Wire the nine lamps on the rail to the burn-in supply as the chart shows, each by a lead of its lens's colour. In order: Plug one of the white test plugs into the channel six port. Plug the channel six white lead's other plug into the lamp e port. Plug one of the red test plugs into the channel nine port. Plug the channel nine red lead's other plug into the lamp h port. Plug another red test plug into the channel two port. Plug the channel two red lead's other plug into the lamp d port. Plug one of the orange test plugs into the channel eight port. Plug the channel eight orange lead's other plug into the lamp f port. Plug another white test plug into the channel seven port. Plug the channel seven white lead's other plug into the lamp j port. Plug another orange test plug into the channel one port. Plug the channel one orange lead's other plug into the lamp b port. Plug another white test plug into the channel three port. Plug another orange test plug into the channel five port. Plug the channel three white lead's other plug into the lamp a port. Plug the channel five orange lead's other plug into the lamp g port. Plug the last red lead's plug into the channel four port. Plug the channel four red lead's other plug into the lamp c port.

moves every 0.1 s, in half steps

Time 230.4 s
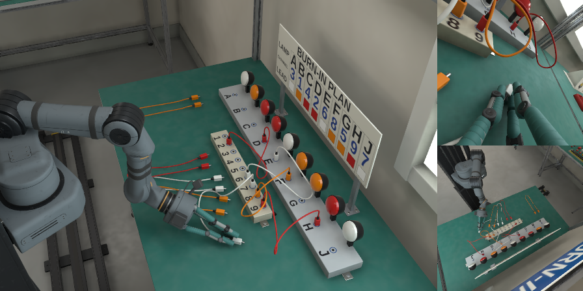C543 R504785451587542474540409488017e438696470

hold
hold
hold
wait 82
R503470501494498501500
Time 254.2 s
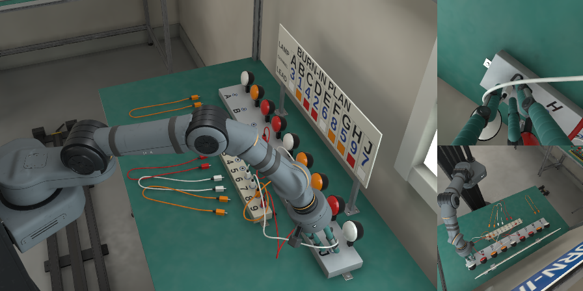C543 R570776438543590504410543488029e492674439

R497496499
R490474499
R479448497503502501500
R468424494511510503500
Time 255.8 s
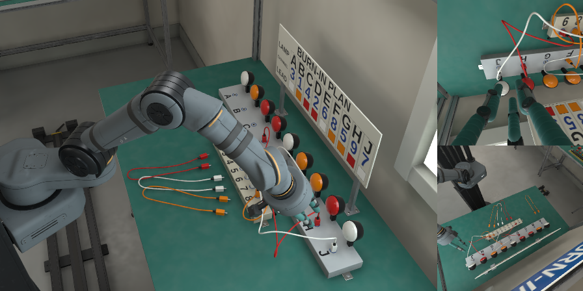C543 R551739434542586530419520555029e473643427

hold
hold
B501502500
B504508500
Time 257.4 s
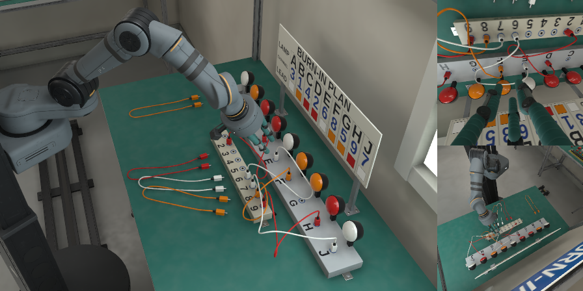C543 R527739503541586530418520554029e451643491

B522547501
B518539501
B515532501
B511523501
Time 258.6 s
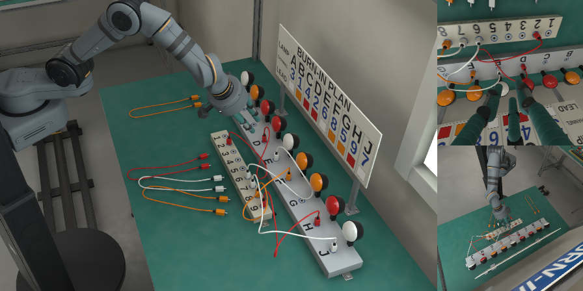C543 R518740525542585531419519556030e442643514

R447522566513530506500
R439526580520546509500
R440526577525552510500
R443526568527554509500
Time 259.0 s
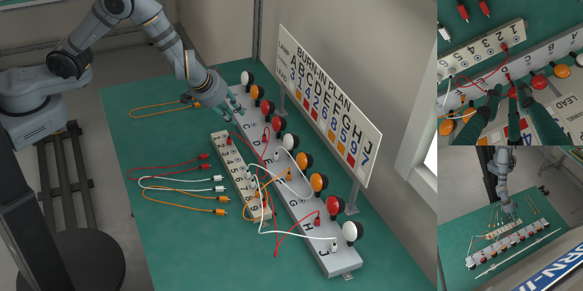C543 R507745540546583530438506578030e436638526

R446526564530554507500
R446526569532554506500
R444526573537554503500
R442530576540556501500
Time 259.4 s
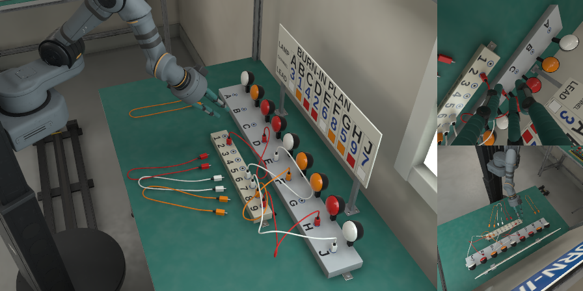C543 R494751557557576530479478595030e429641539

R440532575545556500500
R442532574547552499500e487542543
R444532573550550497500
R446534572553548498500
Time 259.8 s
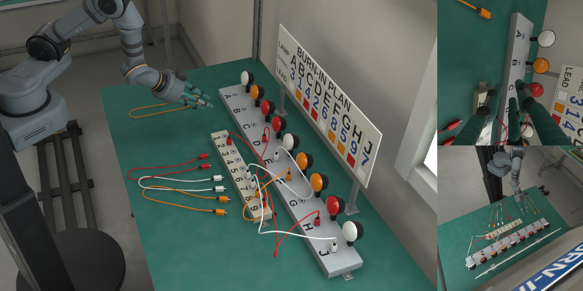C543 R482758573570564531514445582030e425650550

R447536573556546498500
R448538575557544497500
R452540575557544497500
R457542574556542498500
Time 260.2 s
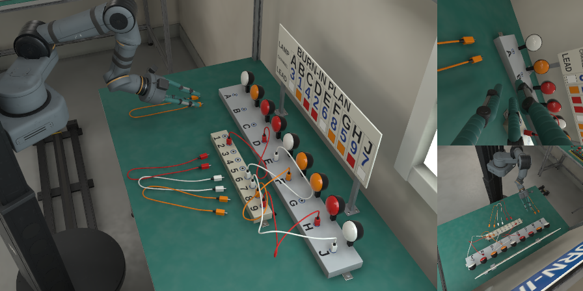C543 R471767589581550530535417543029e425670564

R461554581551538499500
R472560583544530499500
R484558576528518499500
R498544558512508500500
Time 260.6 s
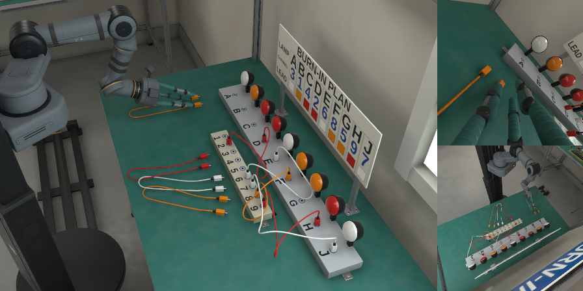C543 R466779605587542526539409513030e418690589

R503524531
hold
hold
hold
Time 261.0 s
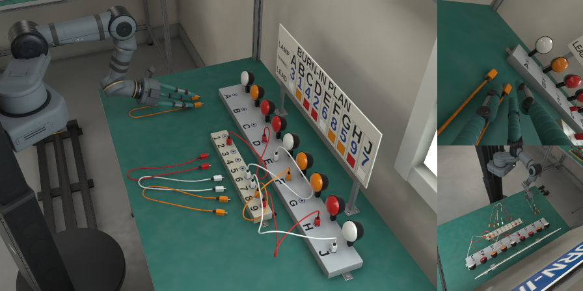C543 R466781607587542526540409512030e416693594

hold
hold
R510506501
R520510502500502500500
R520514502
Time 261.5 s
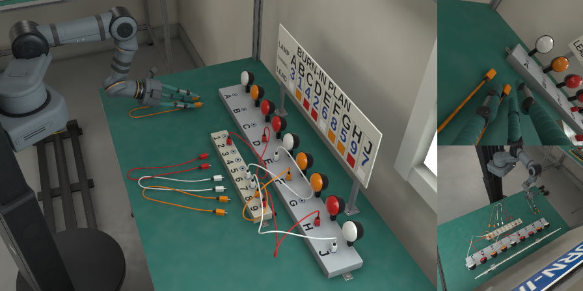C543 R468782607587542525540409512029e417694594

R512514504500502500500
R508510502
R505508504500500500478
R503506501
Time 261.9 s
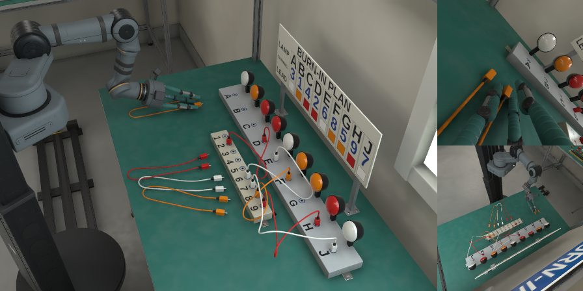C543 R470784608588541525540409512029e417696595

hold
hold
hold
R500500500
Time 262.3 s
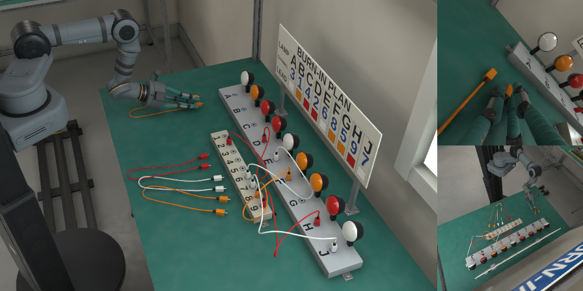C543 R471785608588541525540409512017e418697595

hold
hold
hold
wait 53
R507478484494492501500
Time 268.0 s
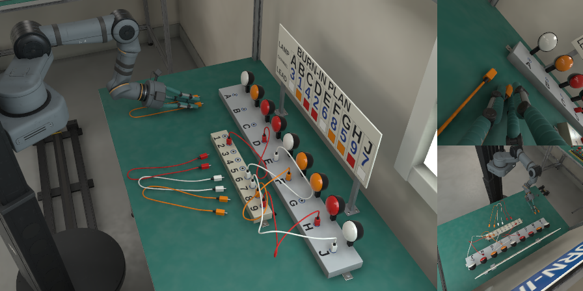C543 R471785608588541525540409512016e418697595

R512456467485482502500
R519448455470464505500
R521452454455448504500
R521460454447438502500e536396376
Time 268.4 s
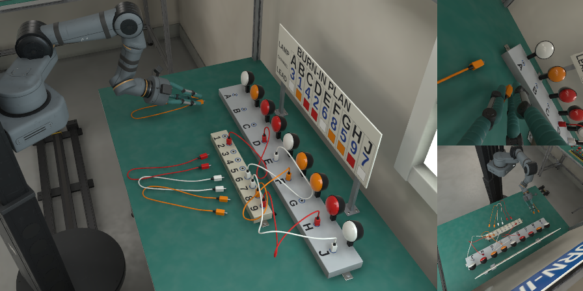C543 R474775600579550534536416540016e427680576

R518464453444436502500
R515468453444438502500
R516472450443440503500
R518476449442442501500
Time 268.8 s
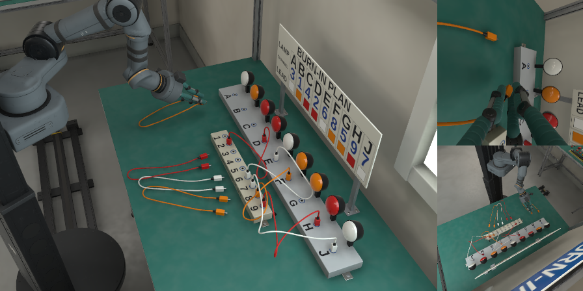C543 R478768590560568542508442581016e429659559

R518478449442444501500
R519480448439444500500
R523484446436446500500
R524488447436448500500
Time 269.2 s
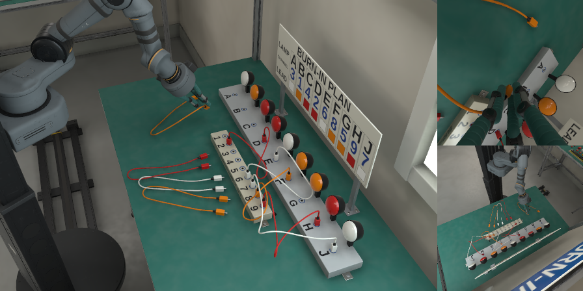C543 R481764579544585529470483594016e428647557

R525490449436450500500
R528496450436450500500
R529502452436450502500
R534512453436452502500
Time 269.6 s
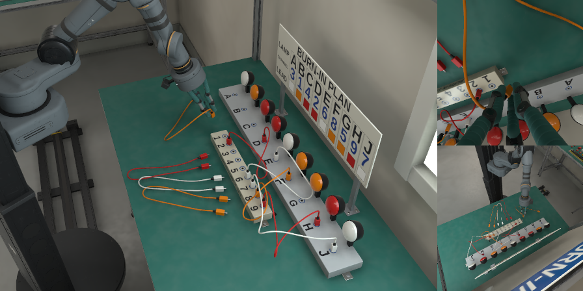C543 R487763568536593502437523574016e430644562

R540522451438454503500
R541536460456468501500
R539542471477482500500
R524530485490494499500
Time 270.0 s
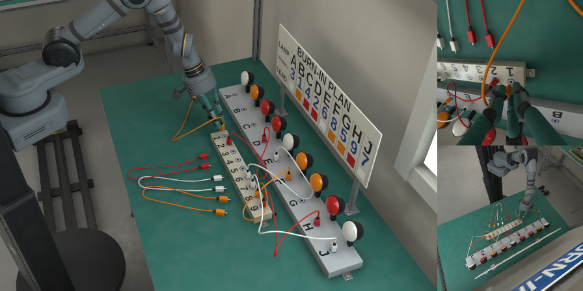C543 R495770558537591480421541545016e438653566

hold
hold
hold
hold
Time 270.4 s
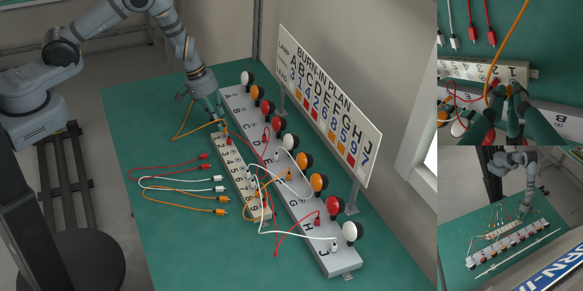C543 R496771558537590479421543544016e439654567

hold
R500502500
R500502500
hold
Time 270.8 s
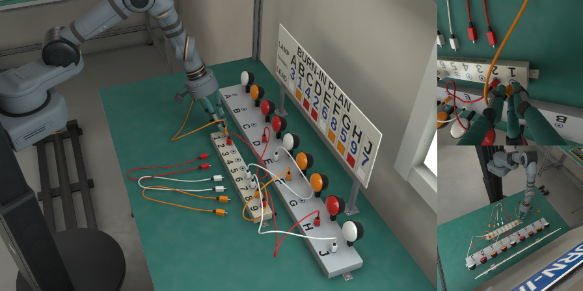C543 R496772558537591479421542544016e439655567

hold
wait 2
R501506502
R503510505
R500510504
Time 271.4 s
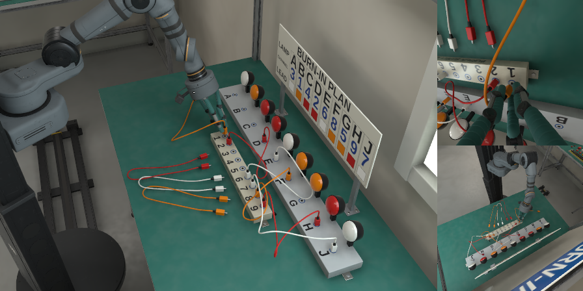C543 R497773558537591479421542544016e440656567

R499508503
R500506500
R502508499
R500512500
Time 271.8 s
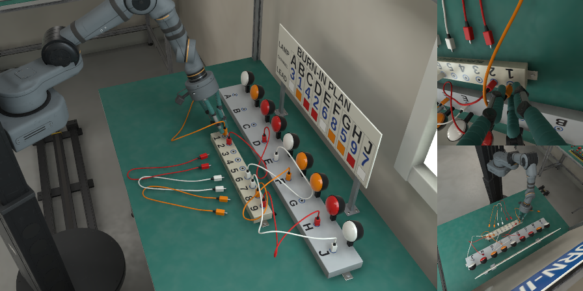C543 R496774559537590479421543544016e440657567

R500514500
R500516500
R500518500
R500522500
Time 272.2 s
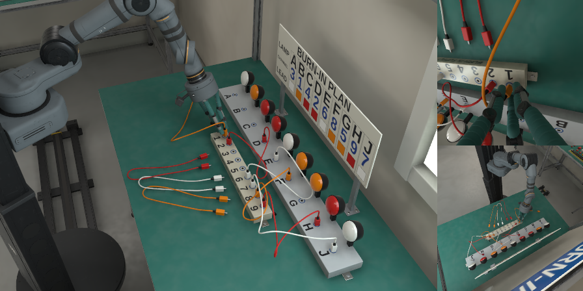C543 R496775559538590479421543544016e440658568

R500524500
R500520500
hold
hold
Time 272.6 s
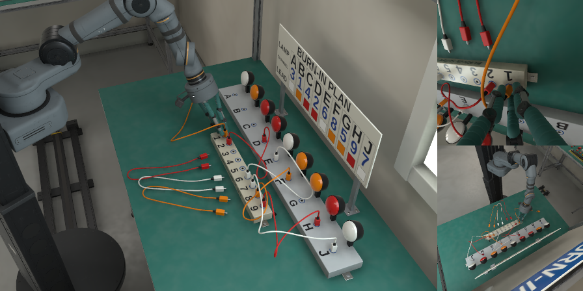C543 R497776559538590479422544544016e440659568

hold
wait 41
R500510500
R500502500502500503513
R498502501501500502500
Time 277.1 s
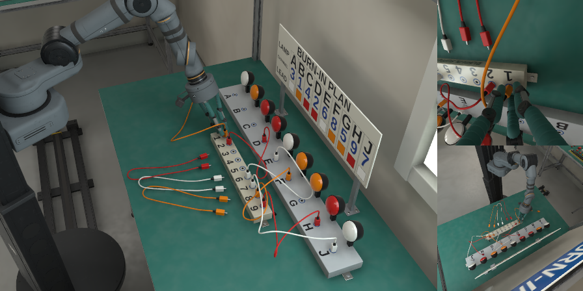C543 R497776559537590479421543544020e440659568

R500500500
hold
R498496501
R490472506
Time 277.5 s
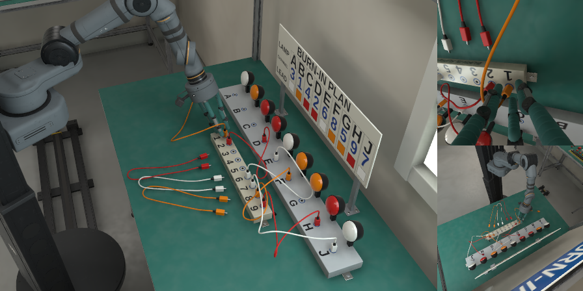C543 R496775559537590479421543544029e440658568

R477440512
R463408520
R454388529500504500500
R448382534506518499500
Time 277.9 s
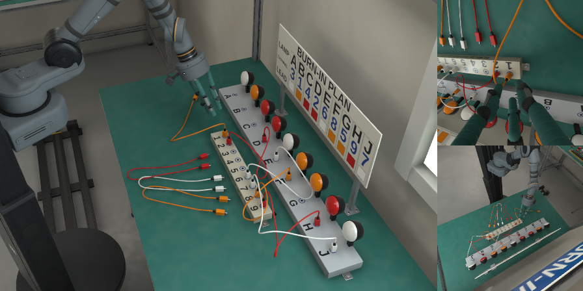C543 R488754564538590479423544547029e430642568

R445390541514534496500
R443404552525548491500e406444509
R439418564534558486500e404456513
R434440579542558484500e409464512
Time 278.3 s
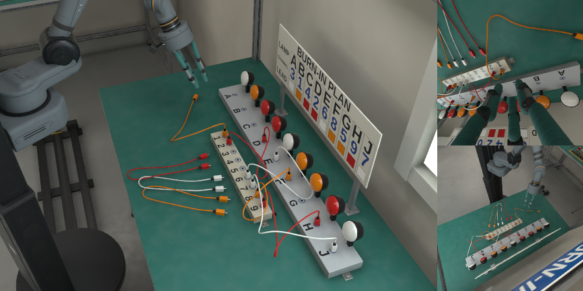C543 R476734576540590484450536579029e410629569

R435466588549552484500e418474511
R441498591558544487500e434484511
R449524588560534491500e453498515
R459536575554524497500
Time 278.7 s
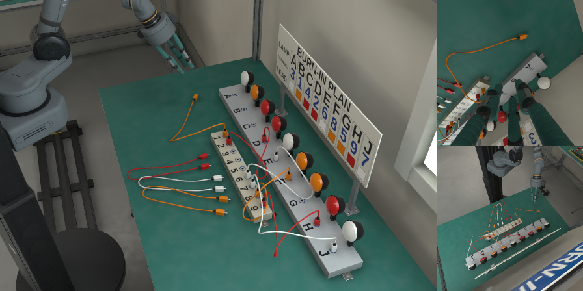C543 R464735595547588509479501598029e395625572

R468542558550516502500
R476552548554510507500
R481562545560508510500
R493572542565506514500e599570467
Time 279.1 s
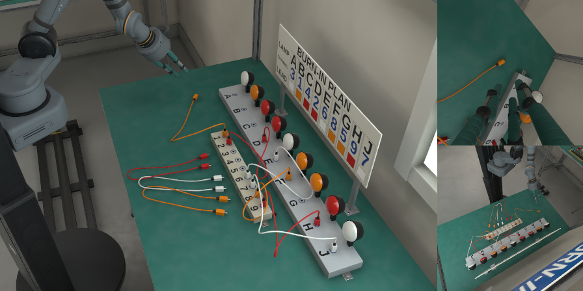C543 R459746606544580541488460591029e400632572

R502576537568506519500
R505578530571504524500
R512582523574504527500
R522588517567504529500
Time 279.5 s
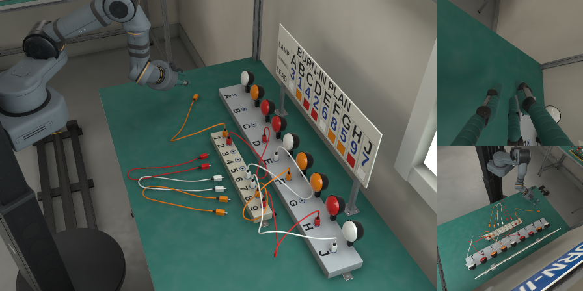C543 R461764613535557575503420559029e428658559

R528594511555502527500
R529586508534500517500
R526572505517500508500
R517542501
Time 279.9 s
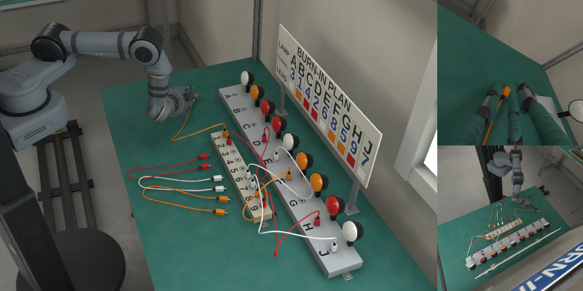C543 R467779614529542586513409540030e443689551

hold
hold
hold
R507506507
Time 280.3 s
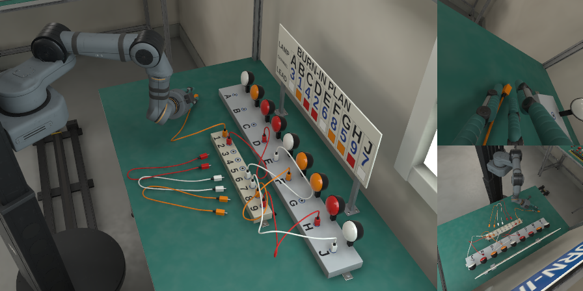C543 R468781614529542586513409540030e444691551

R512512516500498500500
R510514515
R506514510
R504512507499500498500
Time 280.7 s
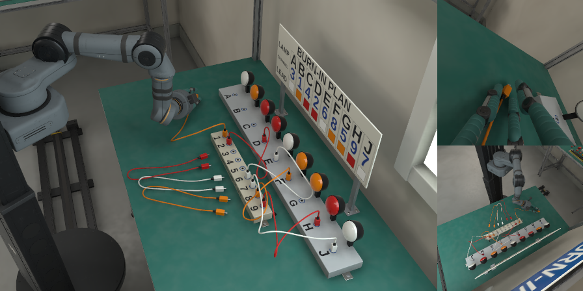C543 R470784617528542586513409540030e444694553

R501508506499500498478
R500506504
R502508503
hold
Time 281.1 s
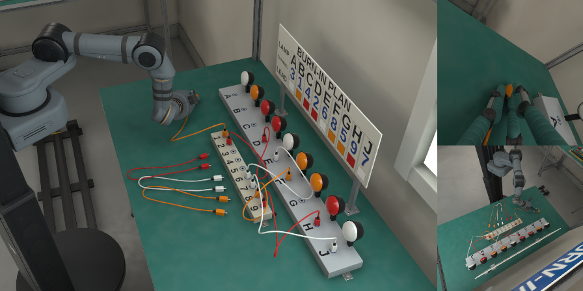C543 R470785618528542586512409540017e444695554

hold
R501502502500500500500
hold
hold
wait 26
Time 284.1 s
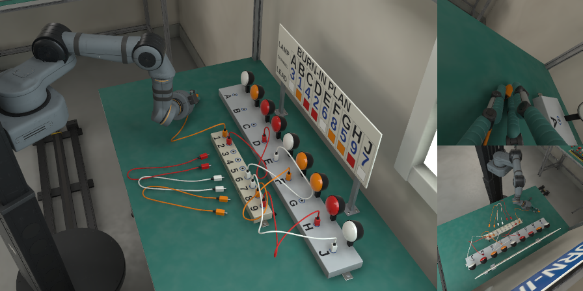C543 R470785618528542586512409540016e444695554

hold
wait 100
R503474498495496496500
R508444497489488490500
R515428498476472480500
